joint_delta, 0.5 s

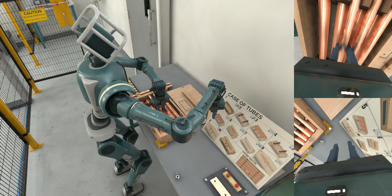R joints 81 60 -76 88 85 -96 -35, 492 -366 183, -1 0 -100, 89 -46 -1, 30. L joints 70 0 -90 96 -110 92 6, 329 -92 73, 0 0 -100, 100 0 0, 23. Torso joints 391. Base. Camera -55 -860 941, 27 70 -66, 90 -42 -8

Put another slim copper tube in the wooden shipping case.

L528506527523532527494500 B500500500
